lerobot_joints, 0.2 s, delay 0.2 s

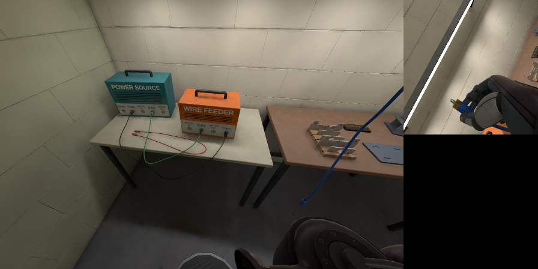R joints 79 134 -26 98 112 -54 108, 198 -520 1590, 95 25 17, 29 -93 -24, 10, tips 12 27 105, 20 50 106, 4 50 105, -8 36 47, -18 35 43. Torso joints 786. Base. Head -24 43. Camera 124 -38 1512, 67 -30 -68, -41 -91 0
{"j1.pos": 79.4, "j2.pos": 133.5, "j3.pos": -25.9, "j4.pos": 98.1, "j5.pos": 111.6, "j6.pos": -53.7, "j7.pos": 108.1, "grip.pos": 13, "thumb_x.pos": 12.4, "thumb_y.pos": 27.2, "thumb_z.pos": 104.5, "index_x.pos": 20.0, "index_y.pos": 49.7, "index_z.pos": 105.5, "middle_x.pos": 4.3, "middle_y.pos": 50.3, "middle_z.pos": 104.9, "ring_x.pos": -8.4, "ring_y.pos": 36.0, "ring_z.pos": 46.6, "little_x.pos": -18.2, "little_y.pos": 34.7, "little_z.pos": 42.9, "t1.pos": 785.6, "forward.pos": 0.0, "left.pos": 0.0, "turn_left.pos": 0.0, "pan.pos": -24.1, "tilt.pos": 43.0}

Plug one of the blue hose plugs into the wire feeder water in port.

{"j1.pos": 79.4, "j2.pos": 133.5, "j3.pos": -25.9, "j4.pos": 98.1, "j5.pos": 111.6, "j6.pos": -53.7, "j7.pos": 108.1, "grip.pos": 0, "thumb_x.pos": 17.4, "thumb_y.pos": 51.2, "thumb_z.pos": 94.5, "index_x.pos": 17.0, "index_y.pos": 35.7, "index_z.pos": 99.5, "middle_x.pos": 5.3, "middle_y.pos": 40.3, "middle_z.pos": 99.9, "ring_x.pos": -8.5, "ring_y.pos": 36.1, "ring_z.pos": 46.3, "little_x.pos": -17.9, "little_y.pos": 34.7, "little_z.pos": 42.9, "t1.pos": 785.6, "forward.pos": 0.0, "left.pos": 0.2, "turn_left.pos": 0.0, "pan.pos": -24.1, "tilt.pos": 43.1}
